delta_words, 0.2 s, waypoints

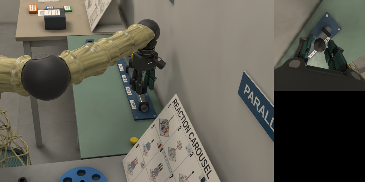R 74 785 1148, 0 100 0, -80 0 -60, 48. Camera 881, 4 58 82, 100 -7 0

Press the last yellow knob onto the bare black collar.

R left 1 up 12 near 1 cw 1 tipleft 1
